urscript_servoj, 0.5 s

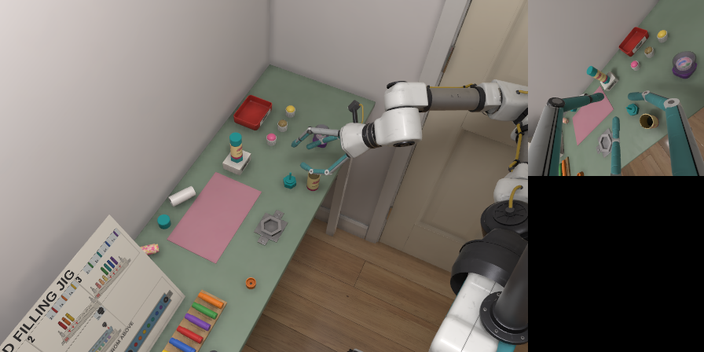R joints 71 84 -53 131 -115 60 31, 569 -262 141, 74 17 -66, -60 -29 -75, 53, tips 0 -33 200, 29 16 200, -28 16 200. Torso joints 250. Base. Camera 164 471 1161, 35 -48 -81, -81 -59 0
servoj([1.2307, 1.4589, -0.9188, 2.2879, -2.0056, 1.0447, 0.5380])
rq_move(178)
set_thumb([0.000, -0.033, 0.200])
set_index([0.029, 0.016, 0.200])
set_middle([-0.028, 0.016, 0.200])
set_torso([0.250])
set_base([0.000, 0.000, 0.0000])

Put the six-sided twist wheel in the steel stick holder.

servoj([1.2084, 1.4049, -1.0570, 2.2530, -2.1259, 0.9520, 0.7101])
rq_move(182)
set_thumb([0.000, -0.031, 0.200])
set_index([0.027, 0.016, 0.200])
set_middle([-0.027, 0.016, 0.200])
set_base([0.000, 0.000, -0.0002])
